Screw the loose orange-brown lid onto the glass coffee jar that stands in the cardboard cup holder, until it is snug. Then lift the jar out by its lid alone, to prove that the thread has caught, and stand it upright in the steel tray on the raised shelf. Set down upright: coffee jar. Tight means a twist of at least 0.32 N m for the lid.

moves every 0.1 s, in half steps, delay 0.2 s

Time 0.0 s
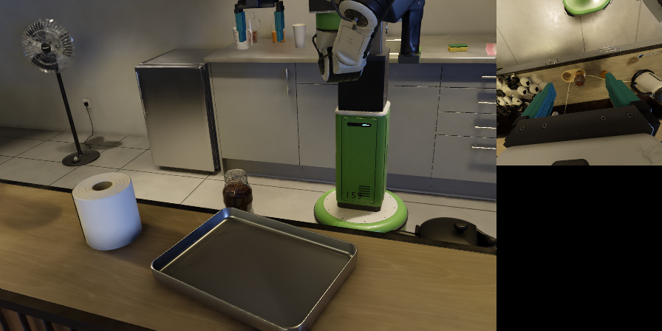C525 R506553551500600500593500462094e562527500

hold
Re491508495
Re474520489
Re465530484
R500506500500496500500e469530485
R502524501500488500500e491522487
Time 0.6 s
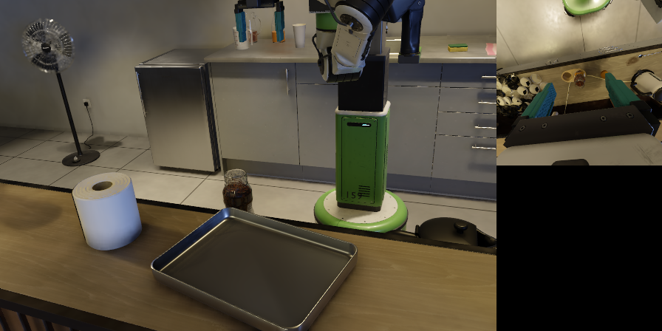C525 R506553551500600500593500462094e558531498

R504548499500476500500e516518488
R508574492501466498500
R512590480502460499500
R513594468502460501500
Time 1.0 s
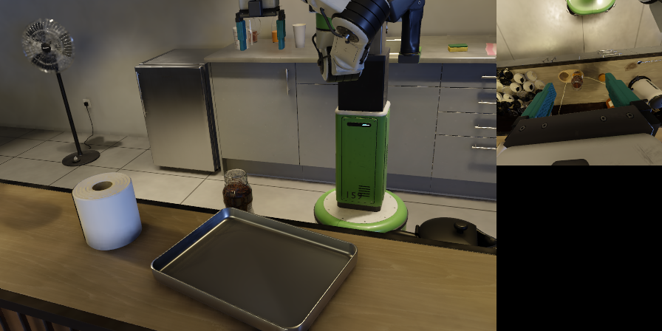C525 R507563550500600500597500478094e560536495

R513594460500462500500
R515594454500464500500
R516592448500466500500
R515588444500470500500
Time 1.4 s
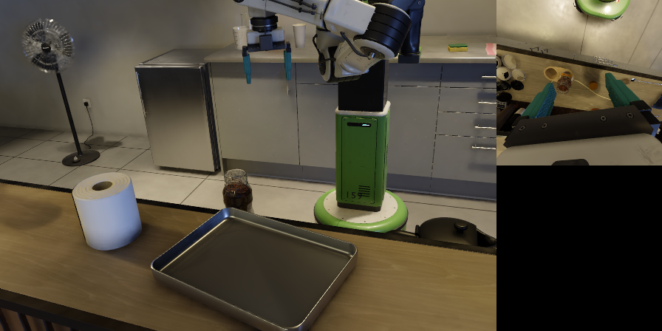C525 R510586541500600501600500509094e571546491

R514586442500472500500
R517584438500472500500e555570494
R517582436500474500500e544606491
R515582436498476499500e533626492
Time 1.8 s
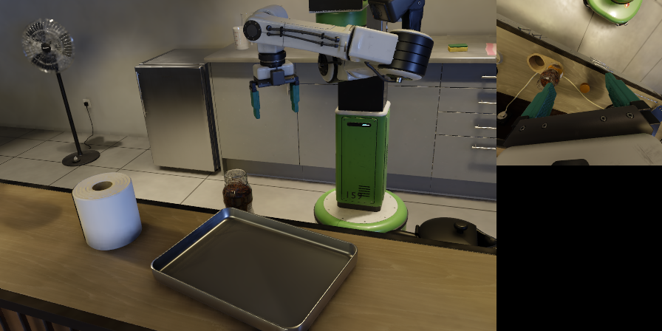C525 R513602530500600502596499528094e583560489

R514582433498476499500
R516578432498476499500
R517578430498476499500
R515578429498478499500e547544519
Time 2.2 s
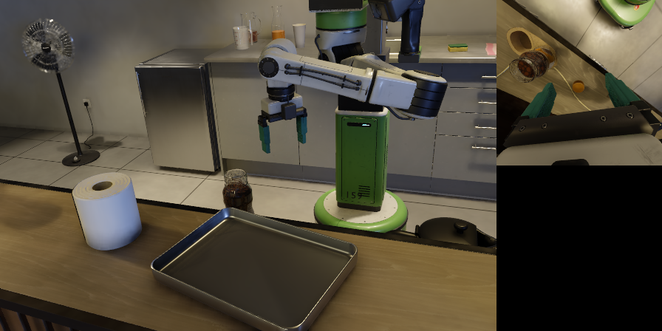C525 R516620515500600501589499545094e592581490

R515578431498478499500e543528518
R517576430498478499500e539514517
R517576430498478499500e529522516
R517578430499478502500e524532517
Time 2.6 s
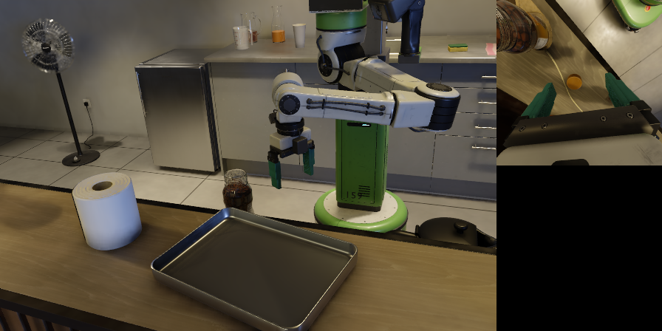C525 R520637500501600501581499559094e601588494

R516578432499480502500
R515570436498480499500
R513560445498484499500
R509544459498488499500
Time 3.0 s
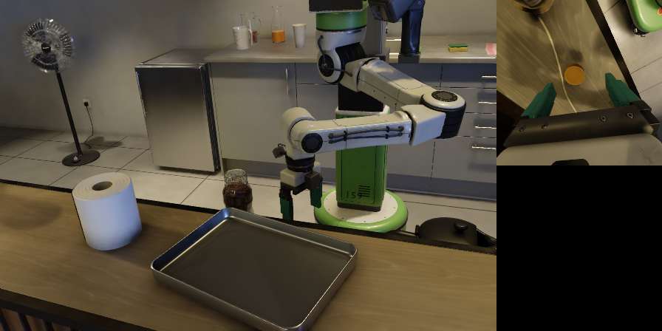C525 R523654486500600501571499571094e605596497

R507528475500492500500
R501512488
hold
hold
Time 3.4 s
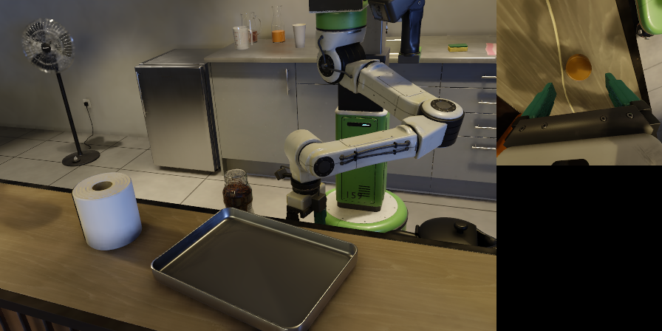C525 R525661480500600501566499575094e605600498

R499498502
hold
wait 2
R497514503498498499494
R496532505498500501488
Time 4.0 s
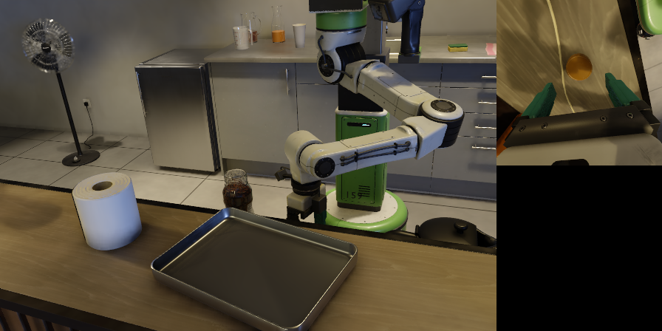C525 R525660480500600500566499575094e605600498

R494548507e496522505
R495556509500500500486e495524505
R496556507e493526504
R499550504
